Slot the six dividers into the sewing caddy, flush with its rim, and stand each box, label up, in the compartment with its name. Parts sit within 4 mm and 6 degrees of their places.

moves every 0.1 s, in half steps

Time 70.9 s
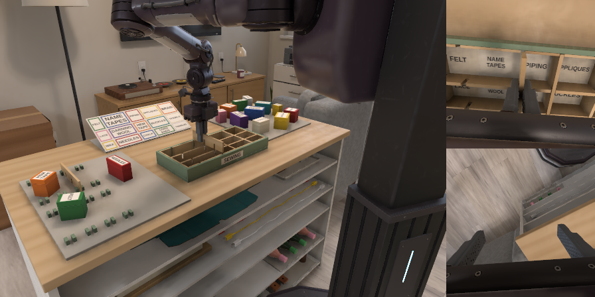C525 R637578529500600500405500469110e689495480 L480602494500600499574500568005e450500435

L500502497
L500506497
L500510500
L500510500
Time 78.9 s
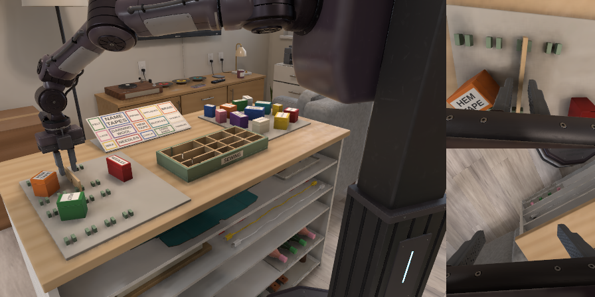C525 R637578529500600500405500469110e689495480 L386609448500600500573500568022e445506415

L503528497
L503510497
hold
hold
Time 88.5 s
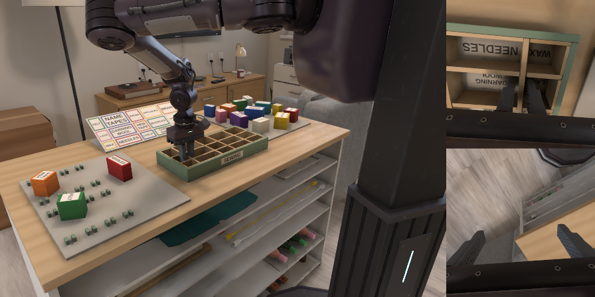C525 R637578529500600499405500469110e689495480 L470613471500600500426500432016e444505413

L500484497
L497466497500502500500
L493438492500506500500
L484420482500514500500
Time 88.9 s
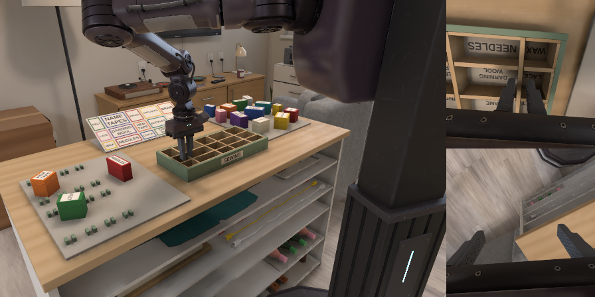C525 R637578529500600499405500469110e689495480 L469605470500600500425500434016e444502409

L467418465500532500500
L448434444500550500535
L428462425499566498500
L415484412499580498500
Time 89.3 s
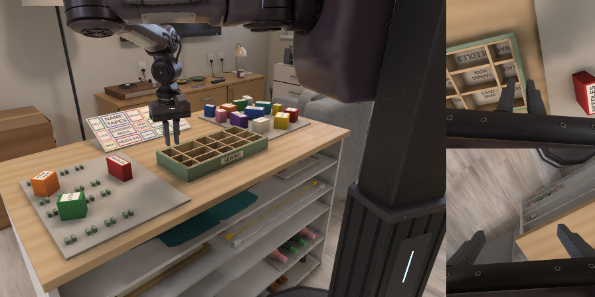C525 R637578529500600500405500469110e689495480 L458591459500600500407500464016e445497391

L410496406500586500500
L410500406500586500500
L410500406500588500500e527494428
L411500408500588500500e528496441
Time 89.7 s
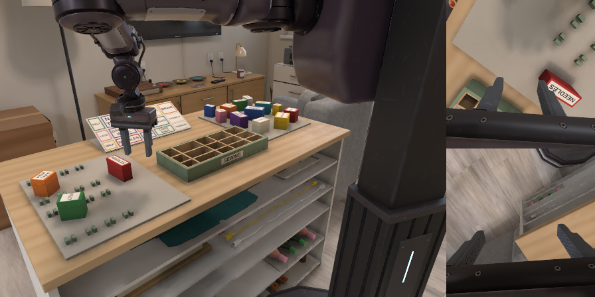C525 R637578529500600500405500469110e689496480 L438591439501600500404501528051e451495371

L411500408500588500500
L412500407500588500500
L412500409500586500500
L418504415501580502500
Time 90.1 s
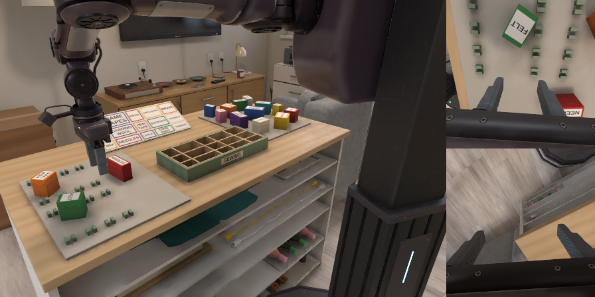C525 R637578529500600500405500469110e689496480 L418591418502600500441501581051e456492363

L434516431501566502500e502496496
L454524447500548503500
L475524471500528503500
L489518488498514501500
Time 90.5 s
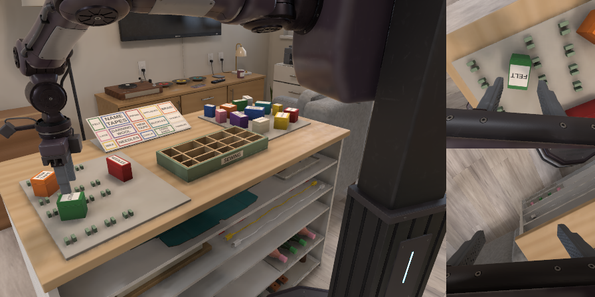C525 R637578529500600500405500469110e689495480 L407595407501600500475500597051e456491364

L497508497
hold
L503498497
hold
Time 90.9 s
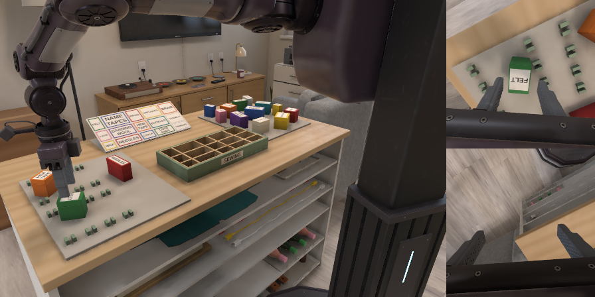C525 R637578529500600499405500469110e689495480 L407597406501600499477501597051e456491364

hold
L504508499
L504518499
L504528499
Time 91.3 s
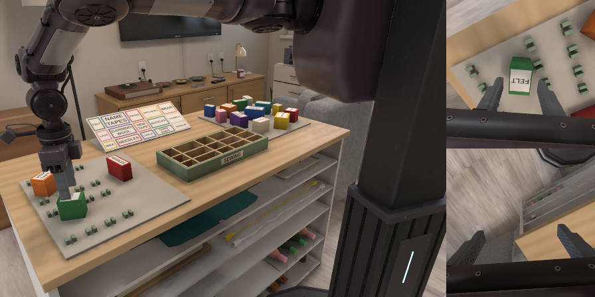C525 R637578529500600500405500469110e689495480 L407599406501600499477501597051e455491365

L503530497
L503524497
L503514500
L503506500
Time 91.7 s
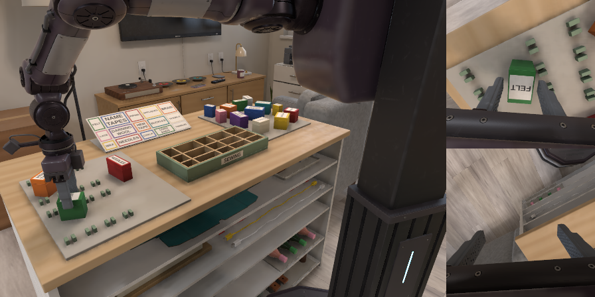C525 R637578529500600500405500469110e689495480 L407605406501600499477501597051e454492367

L502500499
hold
L502498499500500500482
L502500499
hold
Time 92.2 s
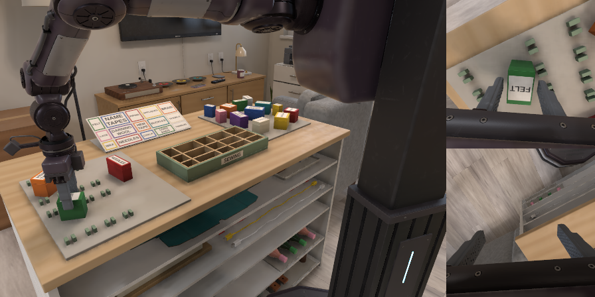C525 R637578529500600500405500469110e689495480 L407605406501600499477501597051e454492367

hold
hold
hold
hold
hold
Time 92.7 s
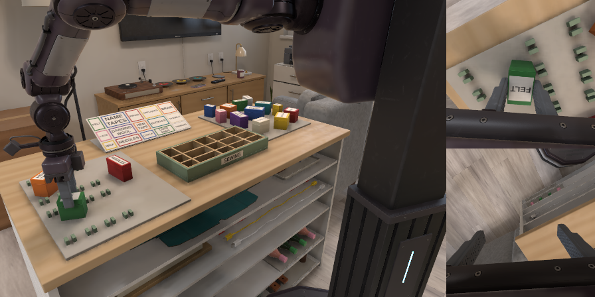C525 R637578529500600500405500469110e689495480 L407605406501600499477501597036e454492368

L502488499
L503472500500498500500
L508446506501492502500
L516428518500484500500
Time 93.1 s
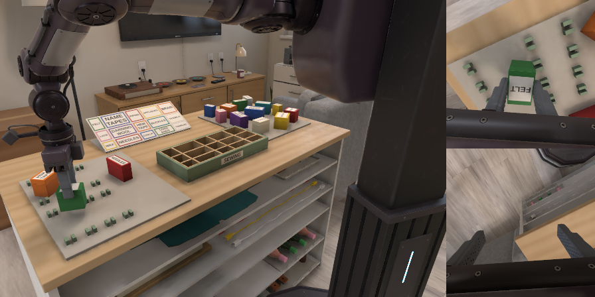C525 R637578529500600500405500469110e689495480 L408597407500600500473500596036e455491365

L529430539500466500500e509504486
L544446562500448500500e500514500
L558468585500432500500
L567488598500420500500
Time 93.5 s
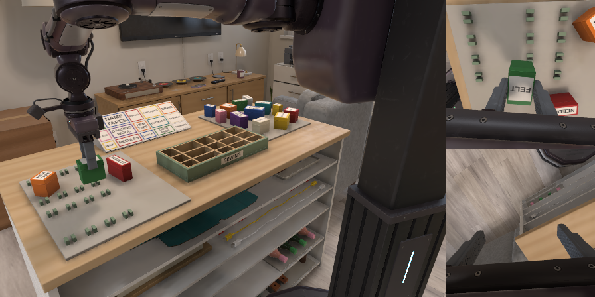C525 R637578529500600500405500469110e689495480 L418587423500600500435500576036e456492364

L573500601500412500500
L574500603500410500500
L573498601502410499500
L573498601502412499500
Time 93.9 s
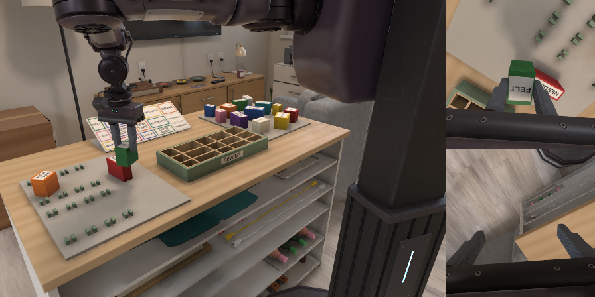C525 R637578529500600499405500469110e689495480 L434587446500600500402500519036e450495375

L574498603500412500500
L573498601500412500500
L569498597500414500500
L562502589500420500500
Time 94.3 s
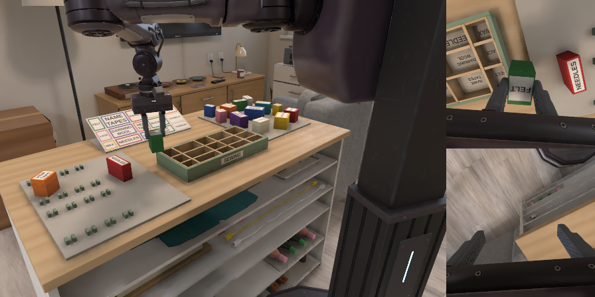C525 R637578529500600500405500469110e689495480 L449587468500600500410500456036e444498395

L549510568502438499500
L535518546502458499500
L520520523500476500500e500502537
L507516508500490500500
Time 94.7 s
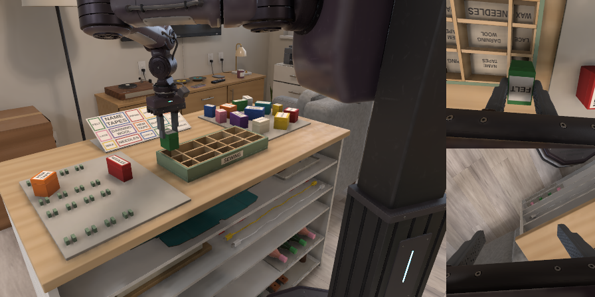C525 R637578529500600500405500469110e689495480 L456591477500600500426500433036e444500408

L501508502
hold
hold
hold
L502502499501498502500
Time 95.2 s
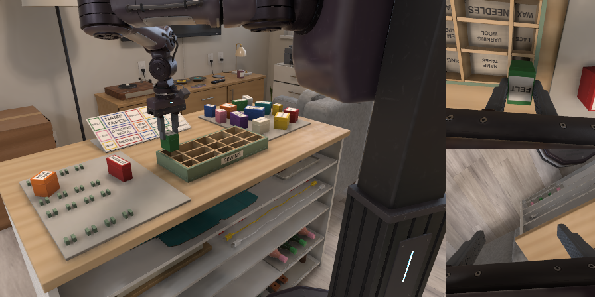C525 R637578529500600500405500469110e689495480 L456592477500600500426500432036e444500409

L503506497
L502512496
L500516497501500502500
L500518497
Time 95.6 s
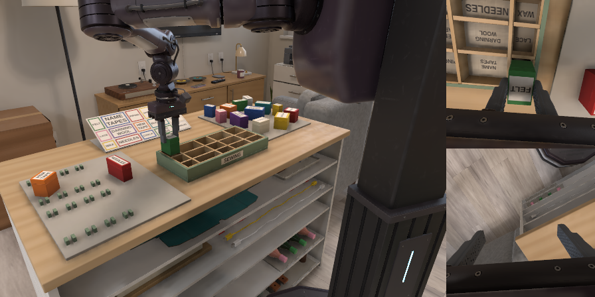C525 R637578529500600500405500469110e689495480 L456595477499600501427500432036e444500409

L502520499
L500528500
L498532501
L499528498
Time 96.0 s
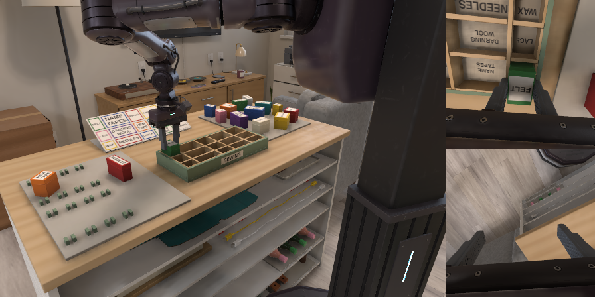C525 R637578529500600500405500469110e689495480 L456602477499600500427500432036e444502411

L500520497
L502512499
L502506499
hold
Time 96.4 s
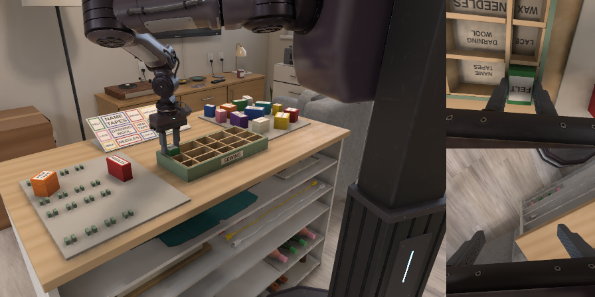C525 R637578529500600500405500469110e689495480 L456604477499600501427500432036e444503411

L499500498
hold
hold
L500500497500500500509
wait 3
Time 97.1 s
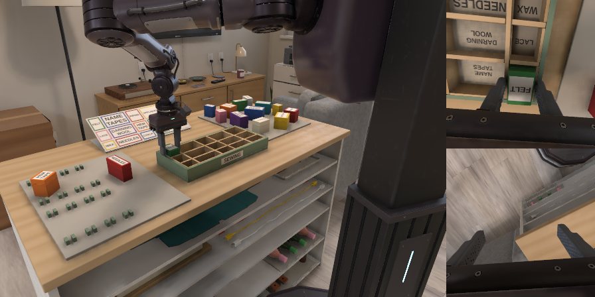C525 R637578529500600500405500469110e689495480 L456605477500600500427500432045e444503411

hold
L500498500
L500492500
L502480499
L499462496500508500500
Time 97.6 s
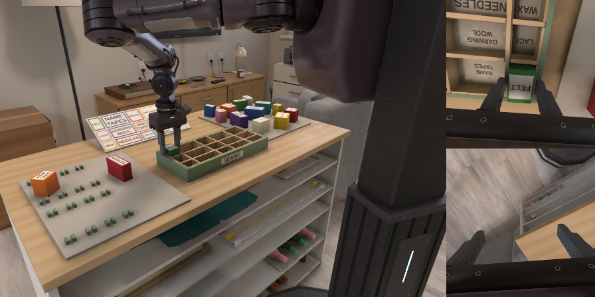C525 R637578529500600499405500469110e689495480 L456603478499600501427500432045e444503411

L493440492500518500500
L485436489502536499500
L478456484502558499500
L470478481500572500500
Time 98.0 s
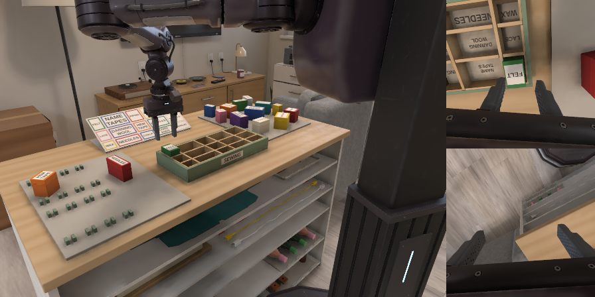C525 R637578529500600500405500469110e689495480 L453591475500600501411501455045e443499405

L466490477500582500500
L465498475500590500500
L465500475500592500500
L465500475500590500500
